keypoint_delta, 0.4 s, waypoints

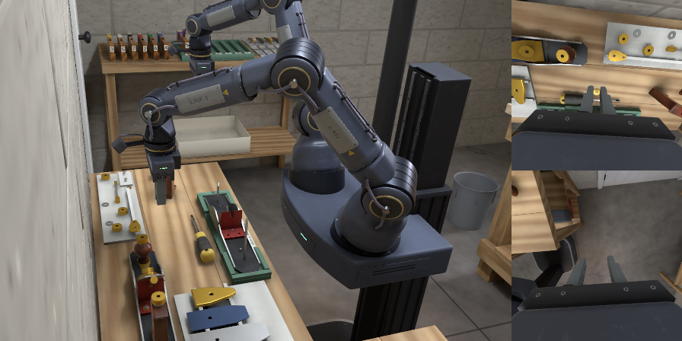R -150 581 1603, 0 100 0, -30 0 95, 40. L -184 625 1023, -1 100 2, -30 -2 95, 12. Base. Camera 1612, 3 47 88, 100 -6 0

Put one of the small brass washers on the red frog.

R500500500 L620516502504501498501501507 B500500500
